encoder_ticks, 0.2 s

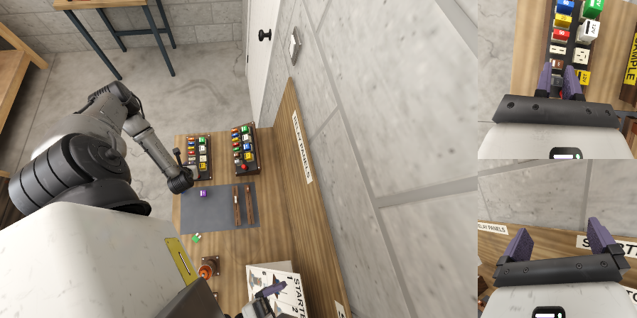R joints -59 -1 -19 135 12 39 138, 196 -156 393, 92 -11 38, -19 -97 17, 94. L joints 14 62 -96 113 -9 -87 -25, 162 411 84, 31 57 -76, 88 -47 1, 21. Torso joints 587. Base. Head 56 69. Camera 191 47 907, 20 30 -93, 83 -56 0
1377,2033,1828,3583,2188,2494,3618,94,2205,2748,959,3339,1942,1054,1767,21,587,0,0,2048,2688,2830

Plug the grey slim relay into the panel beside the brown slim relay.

1377,2032,1828,3583,2188,2494,3618,94,2203,2741,959,3327,1945,1055,1764,15,587,0,0,2048,2687,2830
